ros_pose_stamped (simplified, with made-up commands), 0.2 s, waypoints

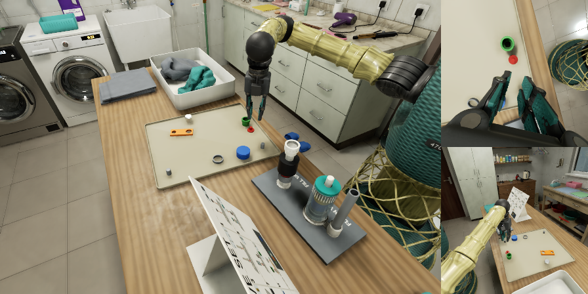R 573 -468 121, 0 1 -100, -64 77 0, 24. Camera 1102 39 612, -43 -60 -67, -79 61 -3
pose: {position: {x: 0.5730, y: -0.4681, z: 0.1206}, orientation: {x: -0.343, y: 0.939, z: 0.003, w: 0.001}}
gripper: {position: 0.0245}

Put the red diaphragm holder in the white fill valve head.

pose: {position: {x: 0.5667, y: -0.4884, z: 0.0839}, orientation: {x: -0.347, y: 0.938, z: -0.001, w: 0.000}}
